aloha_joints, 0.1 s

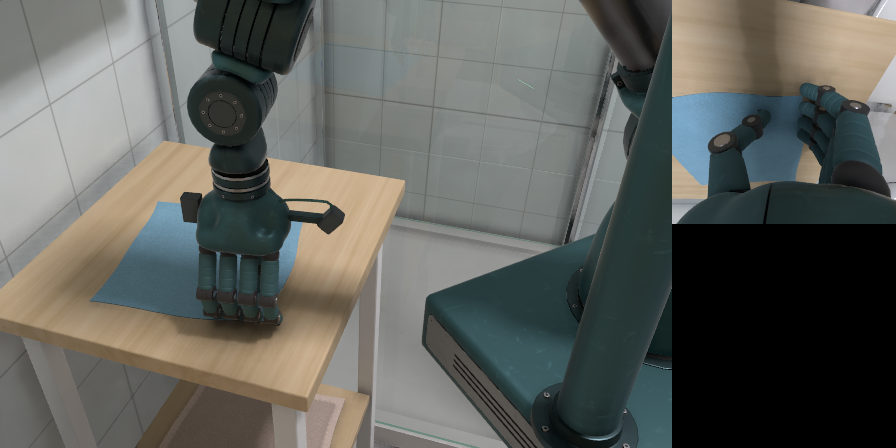R joints -54 34 127 -2 19 -89, 273 360 19, -3 2 -100, -80 59 3, 33, tips 0 -26 144, 35 25 146, 12 25 146, -12 25 146, -35 25 146. Camera -292 533 543, 72 -36 -59, -45 -89 -1
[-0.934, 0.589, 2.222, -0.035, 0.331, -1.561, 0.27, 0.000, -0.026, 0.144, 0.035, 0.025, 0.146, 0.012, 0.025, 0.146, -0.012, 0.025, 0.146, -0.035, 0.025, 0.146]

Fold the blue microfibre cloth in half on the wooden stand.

[-0.921, 0.595, 2.224, -0.044, 0.325, -1.572, 0.11, 0.000, -0.011, 0.140, 0.035, 0.019, 0.145, 0.012, 0.019, 0.145, -0.012, 0.019, 0.145, -0.035, 0.019, 0.145]
